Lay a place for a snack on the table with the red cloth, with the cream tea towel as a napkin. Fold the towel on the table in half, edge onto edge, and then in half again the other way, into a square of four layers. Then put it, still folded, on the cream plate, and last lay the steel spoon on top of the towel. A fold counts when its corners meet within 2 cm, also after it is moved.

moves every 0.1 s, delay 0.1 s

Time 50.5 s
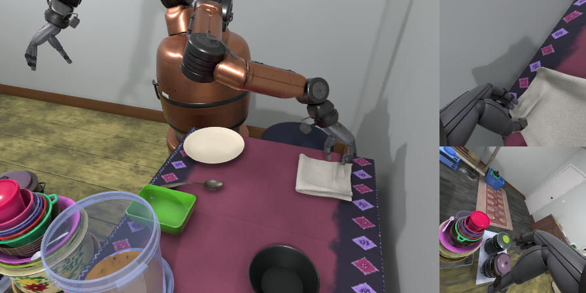C537 R372585473500600499410500457080t513490603i518589604m503590605r489590602e418503549 L581641421499600500408499539028t512481604i518440605m503440605r489440602e488568432

L502507504500493500500
hold
hold
hold
L500503500500500499500
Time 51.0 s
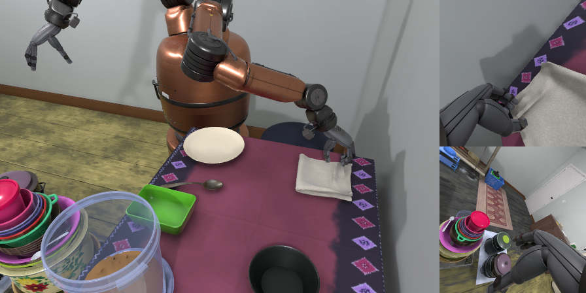C537 R372585473500600499410500457080t513490603i518589604m503590605r489590602e418503549 L581644422499600500405499530028t512481604i518440605m503440605r489440602e488568432

L500508501
L500511502
L500508502500500499500
L500505501
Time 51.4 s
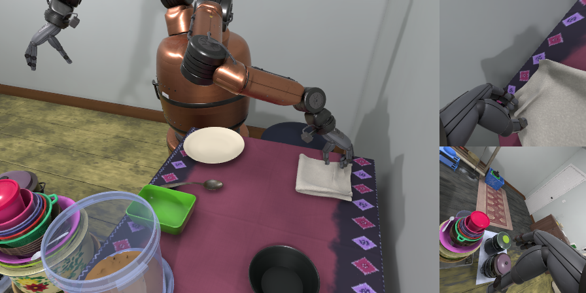C537 R372585473500600499410500457080t513490603i518589604m503590605r489590602e418503549 L581647422500600500405500530028t512481604i518440605m503440605r489440602e488570432

L500503500
L500503500
L500503500
L500502500
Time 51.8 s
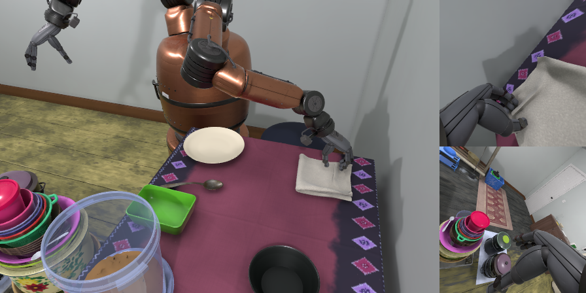C537 R372585473500600499410500457080t513490603i518589604m503590605r489590602e418503549 L581649423501600500405500530028t512481604i518440605m503440605r489440602e488572433

L500502500
L500503500
L500503500
L500503500
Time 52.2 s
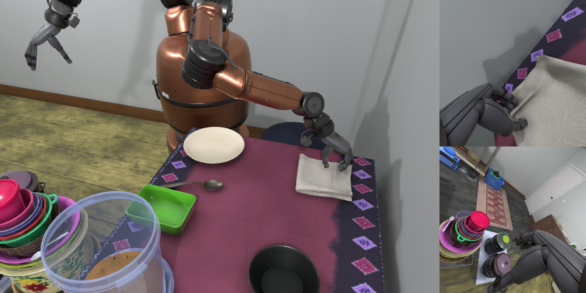C537 R372585473500600499410500457080t513490603i518589604m503590605r489590602e418503549 L581650423501600500405501530028t512481604i518440605m503441605r489440602e488573433

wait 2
Lt500503500i500497500m500496500r500497500
L501503500i500496500
L502503500t501506500i500493500m500492500r500495500
L503503499t501506501i500492501m500493501
L503502499t501509501i500490501m500490501r500495500
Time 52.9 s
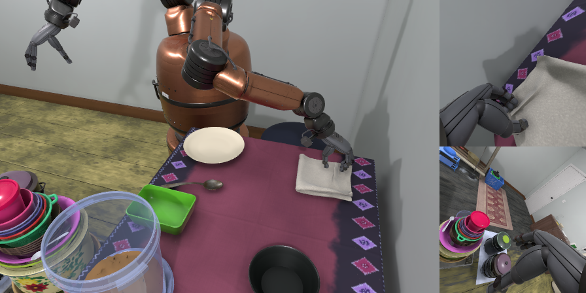C537 R372585473500600499410500457080t513490603i518589604m503590605r489590602e418503549 L582650422501600500405501530032t512483604i518439605m503438605r489437602e488573433

L503503499t501509500i500490500
L503503499t501510500i500488500m500490500r500495500
L503503500t501509499i500491499
L502502499t500510499i500491499m500492499r500495500
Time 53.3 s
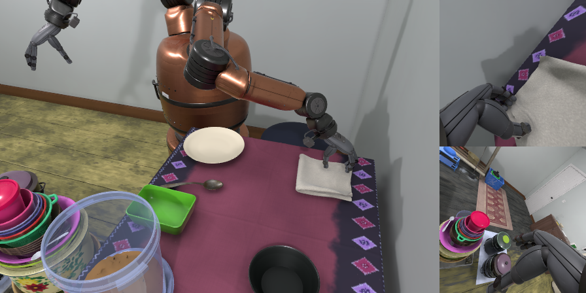C537 R372585473500600499410500457080t513490603i518589604m503590605r489590602e418503549 L583650422501600500405501530049t513491604i518429605m503429605r489432602e490573433

L502503499t500509499i500499500m500494500
Li500503501m500497500
Lt500492501i500507501m500503501r500502500
Lt501480500i500511500m500508500
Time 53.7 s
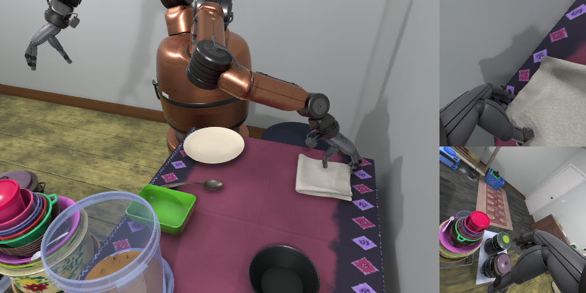C537 R372585473500600499410500457080t513490603i518589604m503590605r489590602e418503549 L585650422500600500405500530064t513498604i518423605m503421605r489427602e491573432

Lt501470497i500515499m500510499
Lt502471496m500508499
Lt501480496i500510499m500509499r500506500
Lt500493499i500506499m500509500r500510500
